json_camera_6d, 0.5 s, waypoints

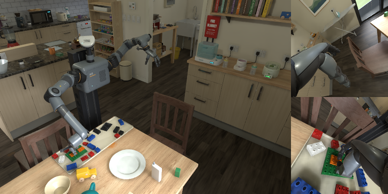R -515 399 1411, 0 85 53, -53 -45 72, 0, tips 17 32 108, 24 52 109, 6 44 75, -13 40 66. L 58 -295 1774, 1 86 52, -91 -21 36, 96, tips 17 13 122, 29 -106 123, 6 -107 125, -18 -107 121. Base. Camera 1106, 0 -85 -52
{"right": {"position": [-0.515, 0.399, 1.411], "rotation": [-0.847, 0.284, -0.449, -0.531, -0.447, 0.720], "gripper": 0.000, "thumb": [0.017, 0.032, 0.108], "index": [0.024, 0.052, 0.109], "middle": [0.006, 0.044, 0.075], "ring": [-0.013, 0.040, 0.066]}, "left": {"position": [0.058, -0.295, 1.774], "rotation": [-0.421, 0.472, -0.775, -0.907, -0.213, 0.363], "gripper": 0.096, "thumb": [0.017, 0.013, 0.122], "index": [0.029, -0.106, 0.123], "middle": [0.006, -0.107, 0.125], "ring": [-0.018, -0.107, 0.121]}, "base": [0.000, 0.000, 0.000]}

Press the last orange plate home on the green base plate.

{"right": {"position": [-0.515, 0.422, 1.427], "rotation": [-0.847, 0.284, -0.449, -0.531, -0.447, 0.720], "gripper": 0.000, "thumb": [0.018, 0.039, 0.107], "index": [0.025, 0.050, 0.109], "middle": [0.006, 0.044, 0.075], "ring": [-0.013, 0.040, 0.067]}, "left": {"position": [0.058, -0.294, 1.774], "rotation": [-0.421, 0.472, -0.775, -0.907, -0.213, 0.363], "gripper": 0.096, "thumb": [0.017, 0.013, 0.122], "index": [0.029, -0.106, 0.123], "middle": [0.006, -0.107, 0.125], "ring": [-0.018, -0.107, 0.121]}, "base": [0.000, 0.000, 0.000]}
